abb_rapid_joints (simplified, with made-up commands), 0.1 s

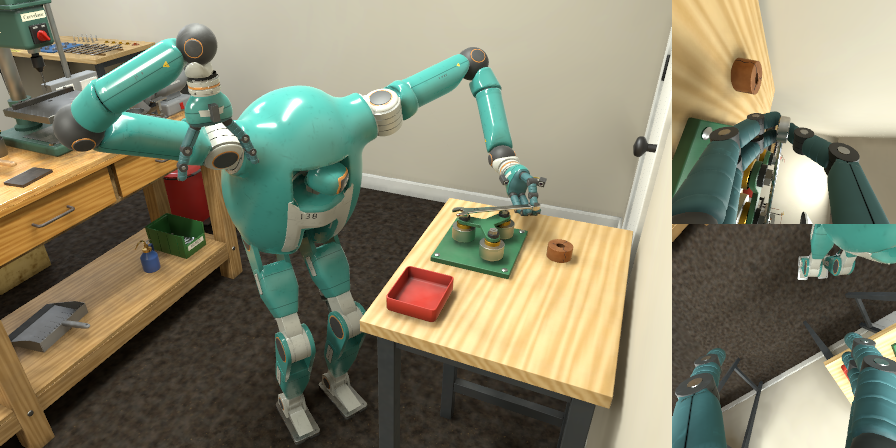R joints 170 103 -95 123 137 -115 -28, 280 -299 1161, 0 0 -100, 0 100 0, 126, tips 0 -75 146, 12 74 147, -12 74 147. L joints 99 118 -120 121 -100 -40 10, 495 395 945, 89 -43 -10, 14 6 99, 0, tips 0 6 142, 12 -11 147, -12 -13 148. Torso joints 402. Base. Camera 1282 -578 1591, -76 41 -50, 50 86 -5
T_ROB_R: MoveAbsJ [169.9,103.1,-94.9,122.8,136.8,-115.0,-27.7], v10, fine, tool0;
T_ROB_R: g_MoveTo 126.1;
T_ROB_R: Set_thumb [0.0,-74.9,145.6];
T_ROB_R: Set_index [11.5,73.6,146.7];
T_ROB_R: Set_middle [-11.5,73.6,146.7];
T_ROB_L: MoveAbsJ [99.1,117.5,-119.9,121.0,-100.1,-39.7,10.0], v10, fine, tool0;
T_ROB_L: g_MoveTo 0.2;
T_ROB_L: Set_thumb [0.0,5.5,142.0];
T_ROB_L: Set_index [11.5,-10.9,147.1];
T_ROB_L: Set_middle [-11.5,-12.7,148.3];
Set_torso [402.1];
Set_base [0.0,0.0,0.0];

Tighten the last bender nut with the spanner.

T_ROB_L: MoveAbsJ [99.1,117.6,-119.8,121.0,-100.1,-39.7,10.2], v10, fine, tool0;
T_ROB_L: g_MoveTo 3.9;
T_ROB_L: Set_thumb [0.0,8.1,142.0];
T_ROB_L: Set_index [11.5,-13.5,146.6];
T_ROB_L: Set_middle [-11.5,-15.2,147.8];
Set_base [0.1,-0.1,0.0];
